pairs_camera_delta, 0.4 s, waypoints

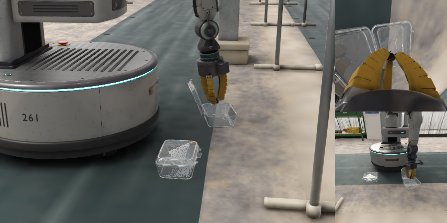R 160 -39 1586, 15 92 36, 96 -22 16, 16. Camera 575, -1 -94 -34

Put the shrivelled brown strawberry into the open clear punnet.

position x=+12 y=+48 z=+20 rotation rx=+0.0 ry=+0.1 rz=+0.0 grip=-5
